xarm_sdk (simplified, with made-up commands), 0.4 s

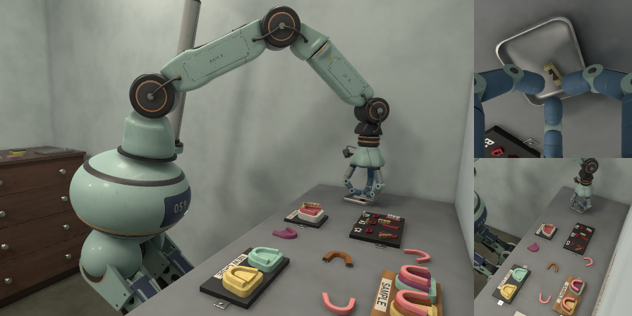R 531 222 753, 1 1 -100, 98 18 1, 18, tips 0 -17 133, 15 9 133, -14 9 133. Base. Camera 464 -772 1008, -32 93 -16, 95 33 2
arm.set_servo_cartesian([531.0, 222.3, 752.9, 179.4, -0.2, 100.6])
arm.set_gripper_position(108)
arm.move_thumb(0.0, -17.0, 132.7)
arm.move_index(15.0, 8.7, 132.5)
arm.move_middle(-14.3, 8.6, 132.8)
base.move(0.0, 0.0, 0.0)

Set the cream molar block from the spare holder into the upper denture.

arm.set_servo_cartesian([532.2, 213.9, 765.7, 179.9, -0.4, 102.1])
arm.set_gripper_position(52)
arm.move_thumb(0.0, -12.0, 129.7)
arm.move_index(9.0, 5.7, 128.5)
arm.move_middle(-8.2, 4.6, 128.8)
